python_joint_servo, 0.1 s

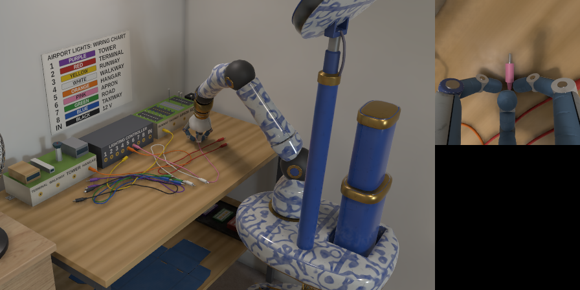R joints -15 35 -39 102 27 35 132, 573 -156 4, 25 -18 -95, -95 -23 -21, 22, tips 0 -18 133, 16 8 133, 18 -11 95. Torso joints 393. Base. Camera -513 1339 960, 49 -74 -46, -82 -57 4
arm.servo_j([-0.269, 0.612, -0.682, 1.779, 0.469, 0.607, 2.312])
arm.gripper.move(0.022)
arm.move_thumb(0.000, -0.018, 0.133)
arm.move_index(0.016, 0.008, 0.133)
arm.move_middle(0.018, -0.011, 0.095)
torso.move(0.393)
base.move(0.000, 0.000, 0.000)

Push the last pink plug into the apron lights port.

arm.servo_j([-0.267, 0.615, -0.678, 1.781, 0.472, 0.602, 2.310])
arm.gripper.move(0.021)
arm.move_thumb(0.000, -0.018, 0.132)
arm.move_middle(0.017, -0.010, 0.095)
